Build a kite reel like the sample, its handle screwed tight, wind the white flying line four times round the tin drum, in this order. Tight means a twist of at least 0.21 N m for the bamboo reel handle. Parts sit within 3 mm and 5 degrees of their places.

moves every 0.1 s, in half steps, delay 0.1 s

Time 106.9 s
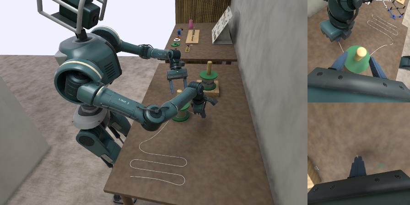C538 R556681439528596508461518410000e489623381 L523654456506574434400500490065e476628553

L501522479
L499512490
hold
hold
L500500500500500500460
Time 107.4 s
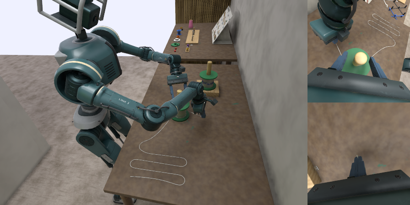C538 R556681439528596508461518410000e489623381 L523658452507574433400500490065e477631550

L502500501500500500460
L500500500500500500460
L500498500500500500463
hold
hold
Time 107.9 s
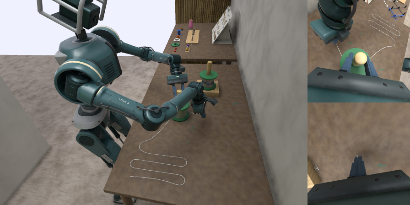C538 R556681439528596508461518410000e489623381 L523657452507574433400500490029e477631550

hold
hold
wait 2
R489494484498502503500
R473488464496506507500
R456480438492510512500
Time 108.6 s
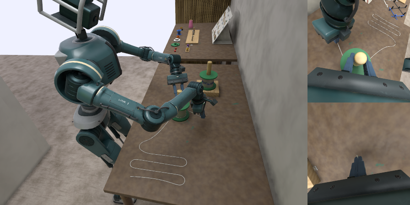C538 R554680436526596506460517410000e489623379 L523657453507574433400501490027e477631550

R445474419489512517500
R441462411486512517500
R439454410486514517500
R439448410486514517500
R441446411485514519500
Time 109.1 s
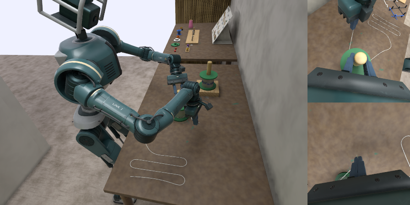C538 R539671415513599494449501414000e484619363 L523657452507574433400501490027e477631550

R443446411484514518500
R443444411485514516500
R443446411485514516500
R444450409486516515500e465464447
R445454408489518510500
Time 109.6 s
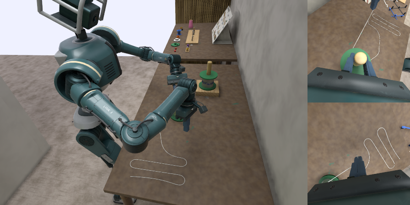C538 R523656391497598480439482423000e476612348 L523657452507574433400501490027e477631550

R447456406492518505500
R450460404494518501500
R452464402497520498500
R452466402497520498500
R452466402495520497500
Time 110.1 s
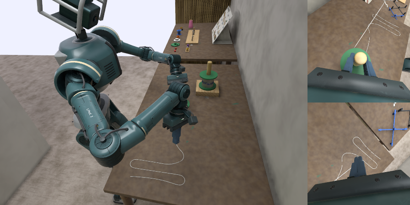C538 R509646365492597476426478436000e459603331 L523657452507574433400501490027e477631550

R455466404496520495500
R455466404498520496500
R454468401497520498500
R454468401495518497500
R453468403496518495500
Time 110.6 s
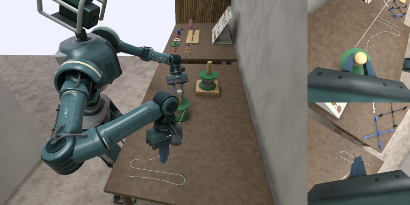C538 R496636338491596475415479452000e435593321 L523657452507574433400501490027e477631550

R453468403496520495500
R454466401496520495500
R453466403496520495500
R453468403496520495500e445482505
R453468403495520497500e453490506
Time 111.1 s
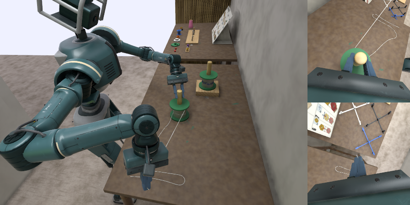C538 R483628312491596474407483469000e415585320 L523657452507574433400501490027e477631550

R455468407496518495500
R461470413496518495500
R469474423496520495500
R475478432496520495500
R476480437496518495500
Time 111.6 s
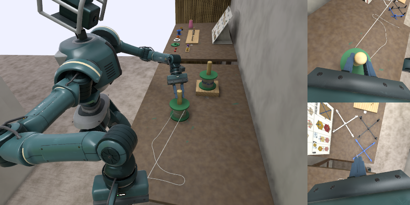C538 R472620289490596473402486487000e406582322 L523657452507574433400501490027e477631550

R478480443495518497500
R484486454495514497500
R491490470497510498500
R495494485
hold
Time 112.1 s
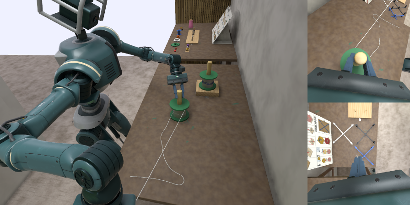C538 R467616276490595472401489500000e407581322 L523657452507574433400501490027e477631550

hold
hold
hold
R500500500501500498500
hold
hold
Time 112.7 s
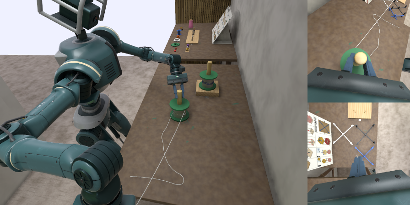C538 R467616276490596472401490500000e407581322 L523657452507574433400501490027e477631550

hold
hold
L500502500500500500524
hold
L500500500
hold
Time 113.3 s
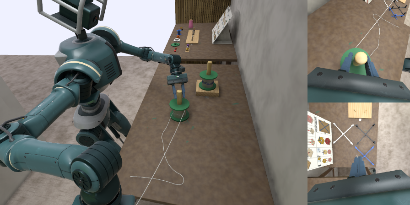C538 R467616276490596472401490500000e406581322 L523658452507574433400501490041e476631550

L500498500
R504506512502498501500 L500492507
R512510529502494501500 L499482516
R510508528 L499484516
R503504514
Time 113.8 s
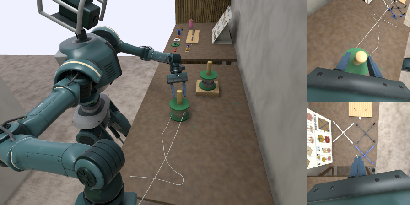C538 R469617279490596473401489498000e406581322 L523656454507574433400501490051e476630551

R499502502503500499500
L499500497
hold
hold
hold
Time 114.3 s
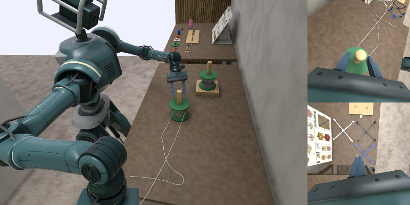C538 R469617281491596474401490497000e406581322 L523655455507574433400501490051e476629552

hold
hold
R516514541503492499500e498508499 L501482527
R532528583506484499500 L502466556500500500503
R537532600506482499500 L508472576
R535534601507482500500 L514490585
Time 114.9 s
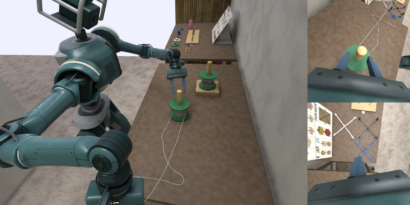C538 R473620289493597475401490491000e405582322 L523651461507574433400501490054e474627556

R535534601507482500500 L521506592
R532534602507482500500 L525512595499500502505
R529536602508482498500 L525514597
R525536602508482498500 L524516599500500500503
R522536602507482497500 L525516597
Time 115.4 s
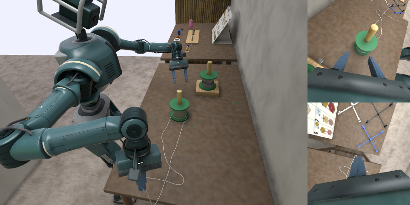C538 R482630317497598479404492474000e409583321 L529652486506574433400500490059e466623567

R519536603507482497500 L525516597
R516538604506482499500 L525516597
R515538602506482499500 L522514591500500500504
R512538603507480497500 L518510569
R508538605507480497500 L511506545
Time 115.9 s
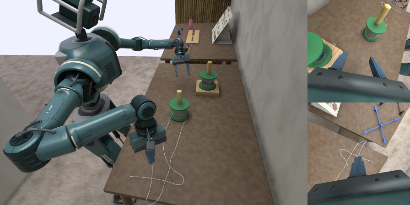C538 R487640345502599484410495457000e419587320 L536657512506574433400500490066e461620572

R506538604507482497500 L506502523
R506538604507482497500
R507538603505482496500e579538518
R508538605505482496500e586540525
R508538605505482496500
